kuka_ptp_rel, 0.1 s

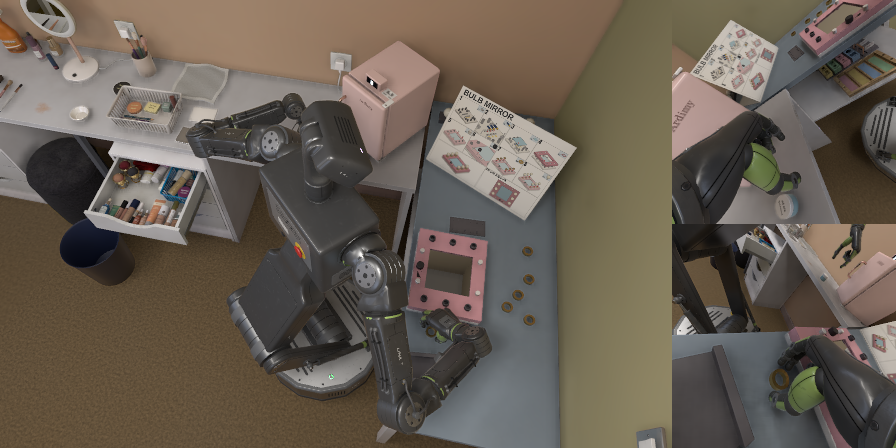R joints -40 53 16 113 93 -74 -91, 198 -334 17, -1 4 -100, 0 100 4, 42, tips 15 19 124, 24 75 126, 6 75 125, -10 41 66, -21 39 59. L joints -52 49 43 136 79 -64 -28, 253 339 138, 0 0 -100, -78 63 0, 37, tips 15 -12 124, 15 -82 125, 6 -44 74, -9 -41 66, -21 -39 60. Torso joints 444. Base. Camera -281 -530 1441, 27 41 -87, 84 -55 0

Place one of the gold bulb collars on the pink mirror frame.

R: PTP_REL {A1 0.15, A2 -0.01, A3 -0.17, A4 -0.19, A5 -0.02, A6 0.02, A7 -0.11}
R: GRIP(41.4)
